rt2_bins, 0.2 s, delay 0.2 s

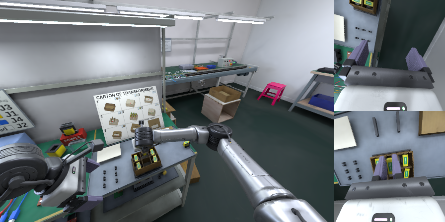R 604 -240 119, 48 -16 -86, -32 -95 0, 15. L 485 -9 253, -4 -41 -91, -97 24 -6, 94. Base. Camera 224 -61 609, 61 -57 -55, -69 -73 0

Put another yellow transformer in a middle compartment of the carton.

0 128 128 115 128 128 128 218 128 128 128 128 128 128 0 128 128 128
